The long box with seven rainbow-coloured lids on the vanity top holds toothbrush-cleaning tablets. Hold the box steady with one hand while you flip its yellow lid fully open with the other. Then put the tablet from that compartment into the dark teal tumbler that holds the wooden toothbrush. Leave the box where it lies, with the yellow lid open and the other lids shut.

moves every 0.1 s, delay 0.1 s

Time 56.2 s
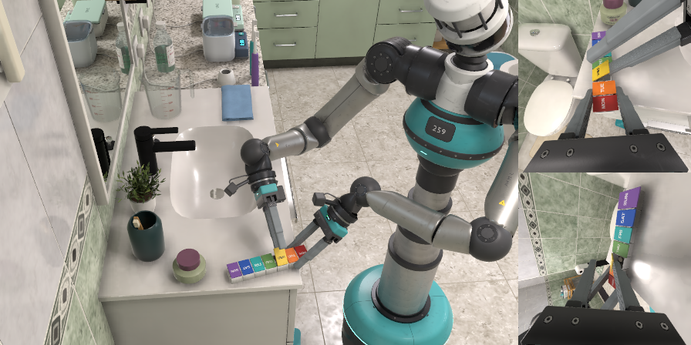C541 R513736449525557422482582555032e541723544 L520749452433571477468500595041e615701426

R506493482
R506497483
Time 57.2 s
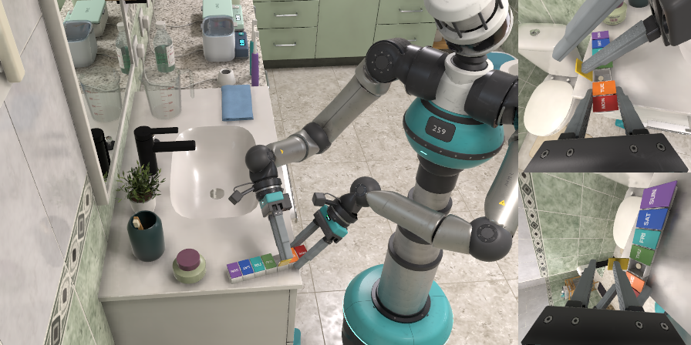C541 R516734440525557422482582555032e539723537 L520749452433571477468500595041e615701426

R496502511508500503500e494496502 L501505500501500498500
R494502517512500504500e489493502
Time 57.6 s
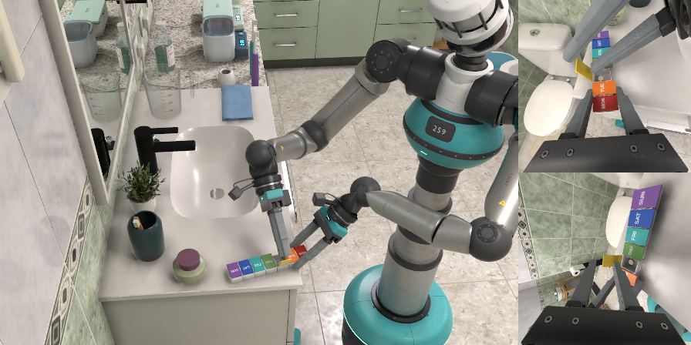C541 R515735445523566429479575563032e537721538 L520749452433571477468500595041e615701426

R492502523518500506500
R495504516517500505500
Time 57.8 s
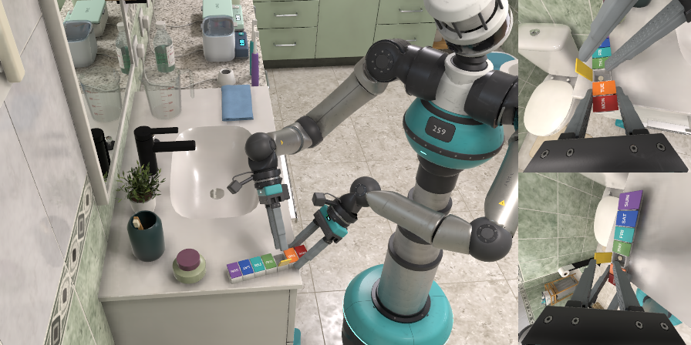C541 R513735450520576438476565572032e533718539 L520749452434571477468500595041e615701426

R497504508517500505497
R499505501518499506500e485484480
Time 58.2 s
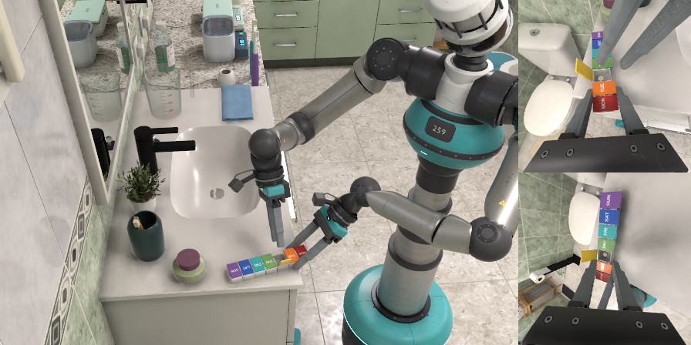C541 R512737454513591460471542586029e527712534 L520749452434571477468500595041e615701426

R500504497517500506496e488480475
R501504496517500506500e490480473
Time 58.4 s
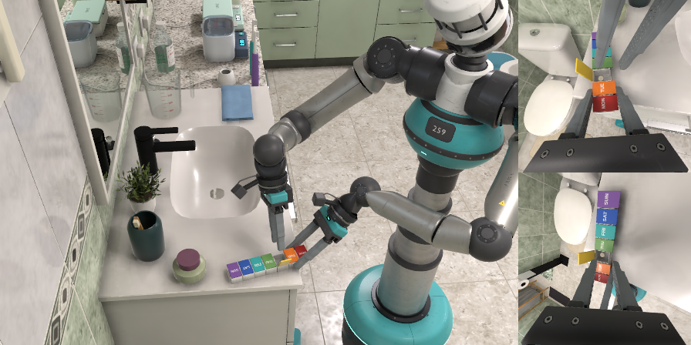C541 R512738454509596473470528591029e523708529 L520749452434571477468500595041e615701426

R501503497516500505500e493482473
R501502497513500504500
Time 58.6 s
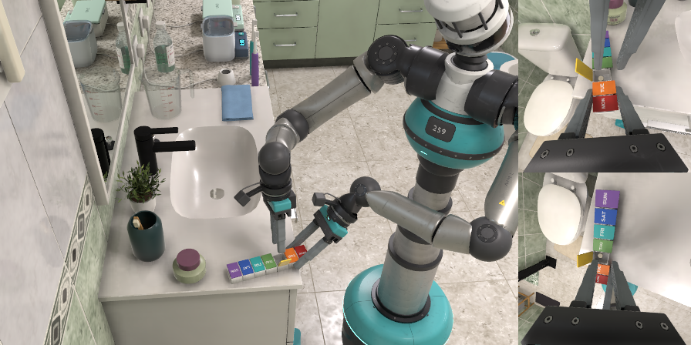C541 R512739453504599485469515594025e521703523 L520749452434571477468500595041e615701426

R500501498509500503500e498489485
hold
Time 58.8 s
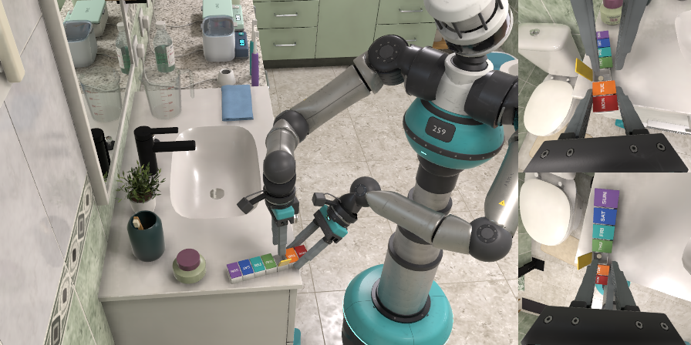C541 R512739453501600496469504595025e520700518 L520749452434571477468500595041e615701426

R499500500501500501500
hold
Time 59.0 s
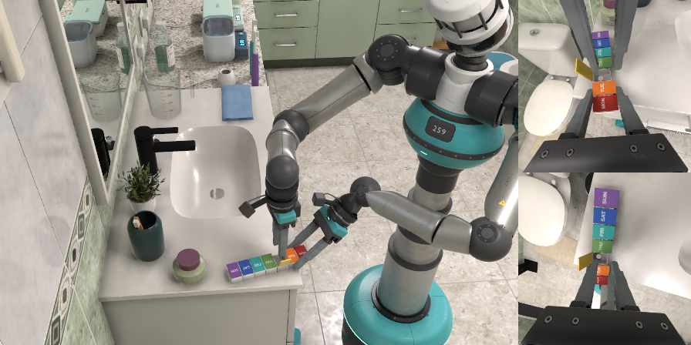C541 R512739452500600500469500595025e520699516 L520749452434571477468500595041e615701426

hold
hold
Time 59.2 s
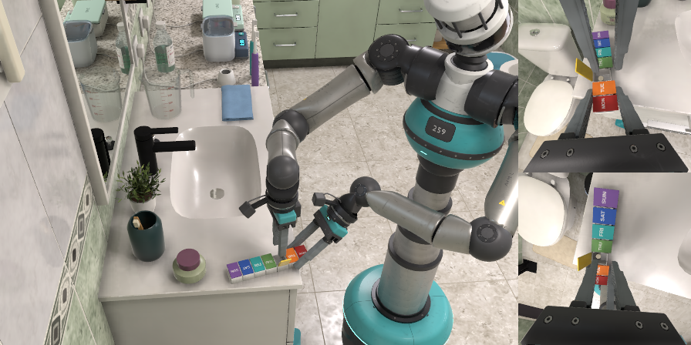C541 R512739452499600500469500595025e520699516 L520749452434571477468500595041e615701426

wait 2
R499509499e498499502
R499516499500501499500e497497504
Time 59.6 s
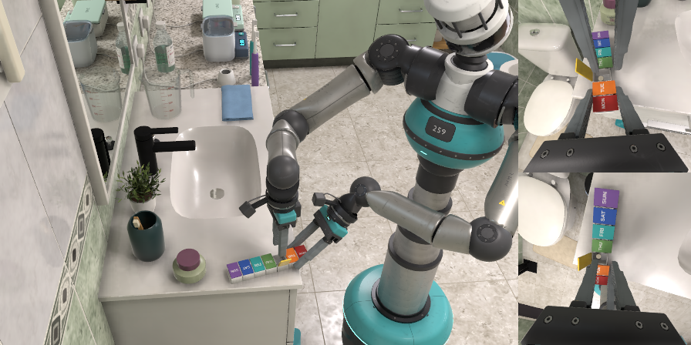C541 R512739452499600500469500595025e520699516 L520749452434571477468500595041e615701426

R499518500e497497504
R500515500e497496504
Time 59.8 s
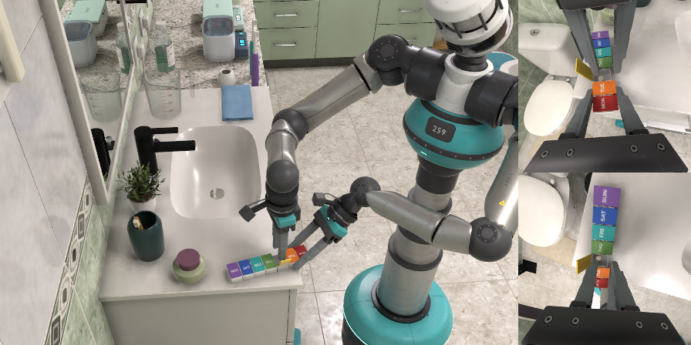C541 R512743452500600500469500595025e519698517 L520749452434571477468500595041e615701426

R500513500e498499503
R499509500
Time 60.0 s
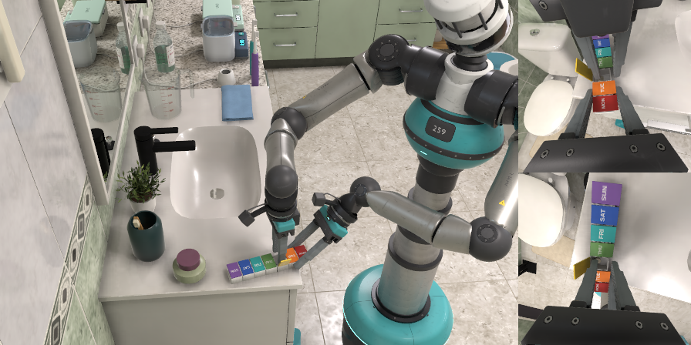C541 R512746452500600500470500595025e519697518 L520749452434571477468500595041e615701426

R500506500
R500504499
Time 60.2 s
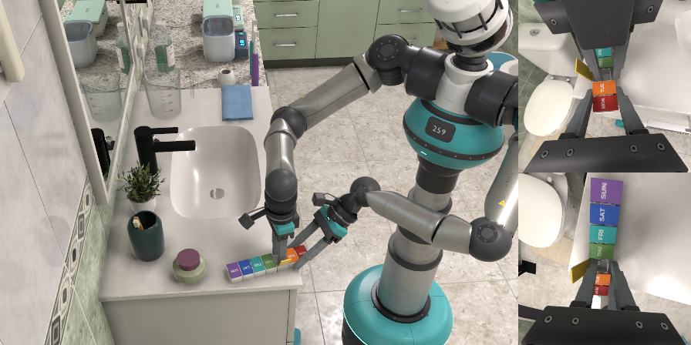C541 R512748452500600500470500595025e519698518 L520749452434571477468500595041e615701426

hold
hold
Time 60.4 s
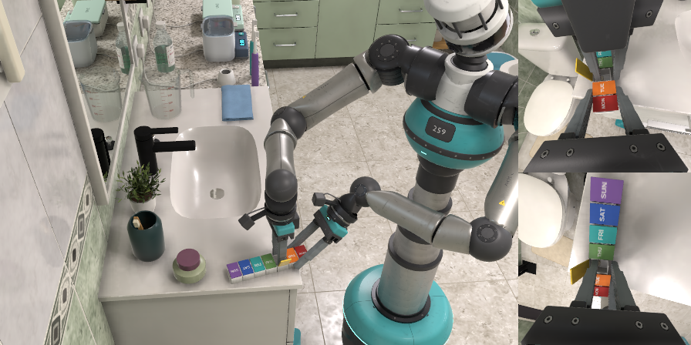C541 R512748452500600500470501595024e519698518 L520749452434571477468500595041e615701426

R499502502
R498501504
R498501507
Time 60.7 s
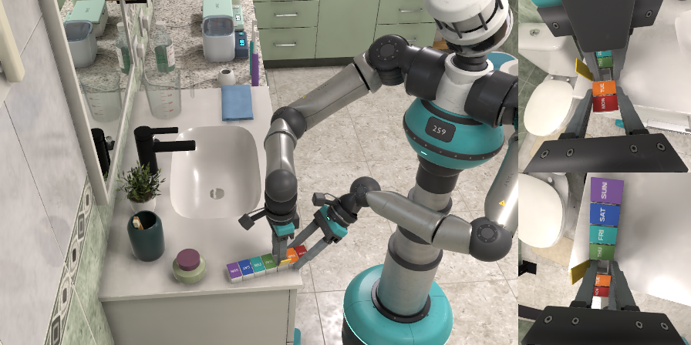C541 R512748452500600499470501595025e519698519 L520749452434571478468500595041e615701426

R498501508
R498500505500500500500
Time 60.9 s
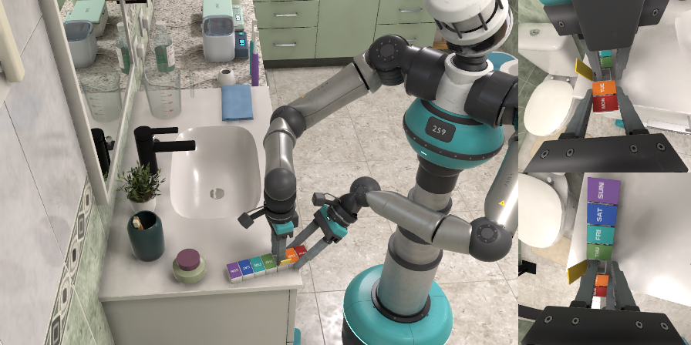C541 R511748454500600499470501595025e518698520 L520749452434571477468500595041e615701426

R499499501499500499500
R500498497497500499500
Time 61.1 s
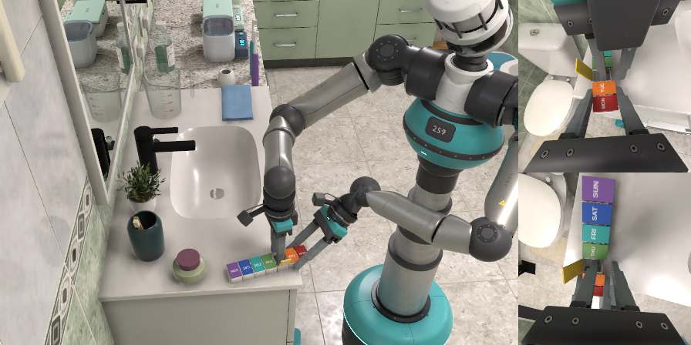C541 R511748455500600499470501595025e518698521 L520749452434571477468500595041e615701426

R501498496496500499500
R502500494495500498500
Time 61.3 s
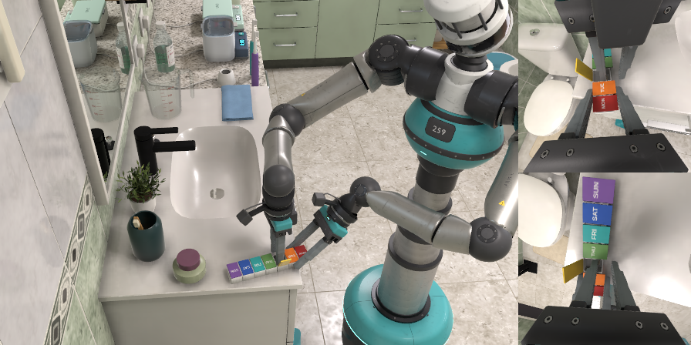C541 R511748454501600497470503595025e518698522 L520749452434571477468500595041e615701426

R502502493494500498500
R501504496496500499500
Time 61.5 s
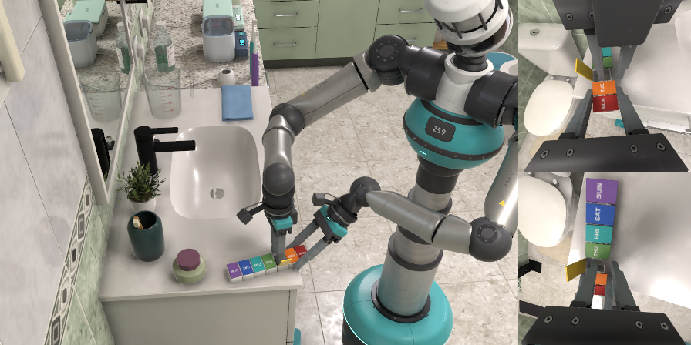C541 R512748453502600494470507595025e518698523 L520749452434571477468500595041e615701426

R500505499
R498503502
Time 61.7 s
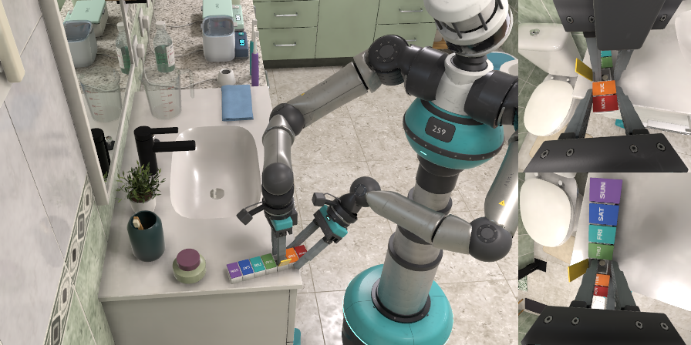C541 R512749452503599490470510595025e518699524 L520749452434571477468500595041e615701426

R498502504
R499500504
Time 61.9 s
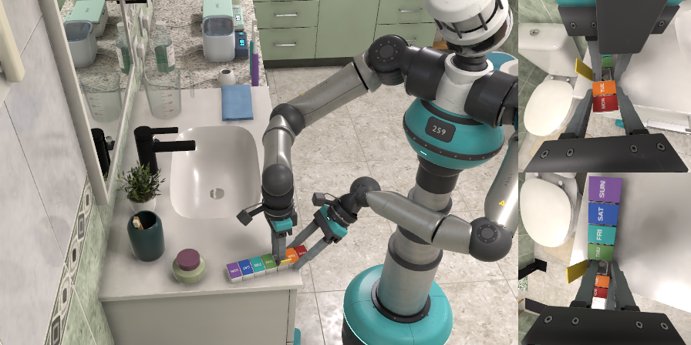C541 R512749453503599490470510595025e518699524 L520749452434571478468500595041e615701426

R499500502
R499499502
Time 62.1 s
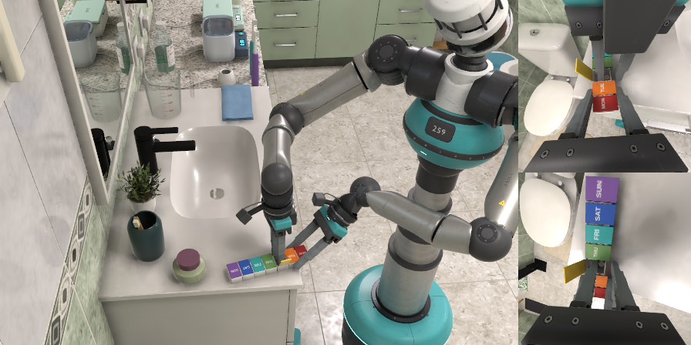C541 R512749453503599490470511595025e518699525 L520749452434571478468500595041e615701426

R499498501
R499496502501500500500
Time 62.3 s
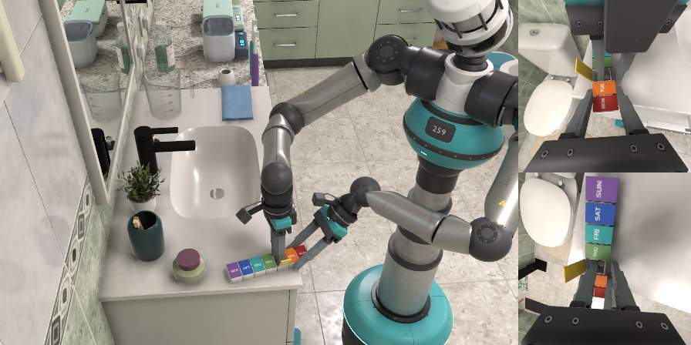C541 R512749453503599490470511595025e518699525 L520749452434571478468500595041e615701426

R498496502502500501500
R498497503504500501500
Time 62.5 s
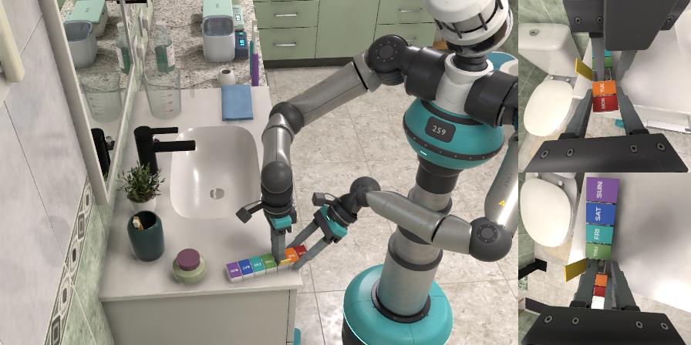C541 R512748454503599490470510595025e518699525 L520749452434571478468500595041e615701426

R499498504505500501500
R498499504505500501500
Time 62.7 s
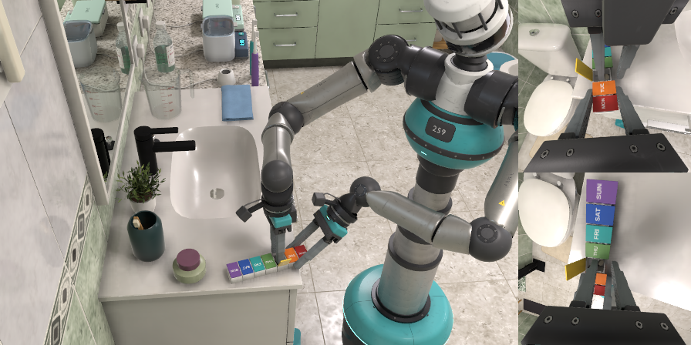C541 R511747454502600492470508595025e517698524 L520749452434571478468500595041e615701426

R498499503505500502500
R500498500
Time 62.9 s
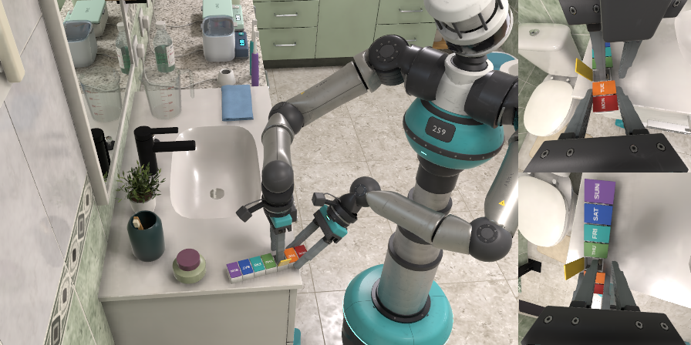C541 R511747455502600496470505595025e517697523 L520749452434571478468500595041e615701426

R501497497502500501500
R501498494
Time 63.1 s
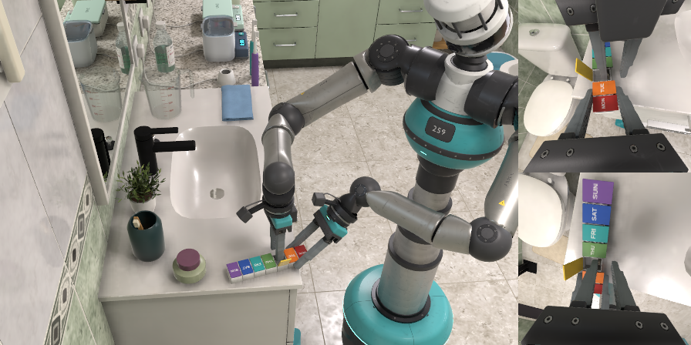C541 R511747455500600499470501595025e517697522 L520749452434571478468500595041e615701426

R502499493501500500500
R502500495
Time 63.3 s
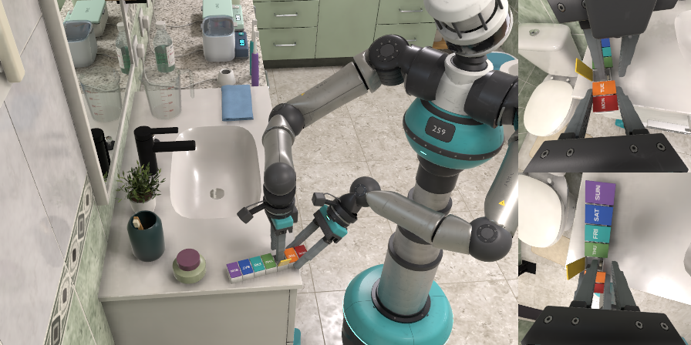C541 R511746454500600499470501595025e518697520 L520749452434571478468500595041e615701426

hold
hold
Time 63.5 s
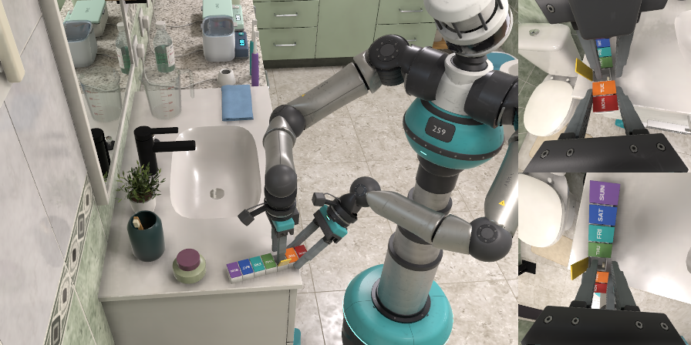C541 R512746453500600500470500595025e518697519 L520749452434571478468500595041e615701426

hold
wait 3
R499503500
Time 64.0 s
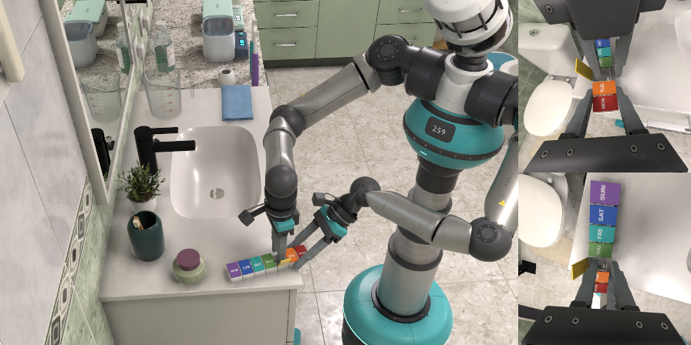C541 R512746453500600500470500595025e518697519 L520749452434571478468500595041e615701426

R499506501500501500488
R500508501
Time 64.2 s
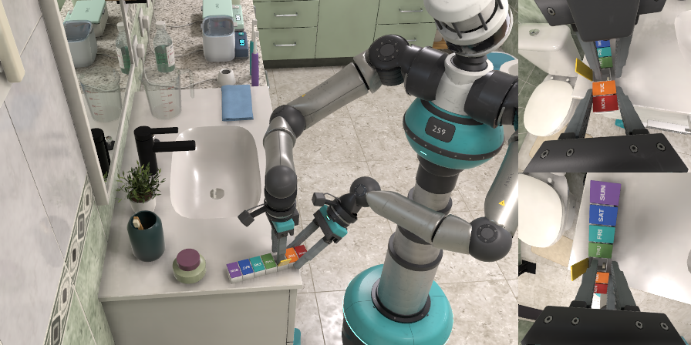C541 R512747453500600500470500595025e518697519 L520749452434571478468500595041e615701426

R500507500
R500505500
